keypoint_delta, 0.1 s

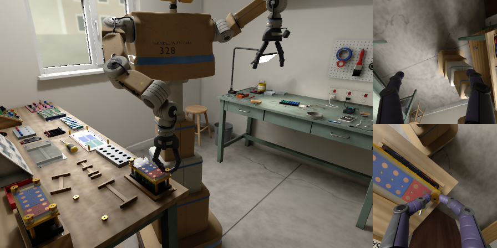R -71 479 755, 0 100 0, 98 0 -19, 14, tips 0 -15 146, 0 15 146. L 356 129 1030, 0 100 0, -91 0 -41, 126, tips 0 75 146, 0 -74 147. Base. Camera 1371, 0 36 93, 100 0 0

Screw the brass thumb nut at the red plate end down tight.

R500500500495499502506499499t500496500i500504500 L500500500 B500500500
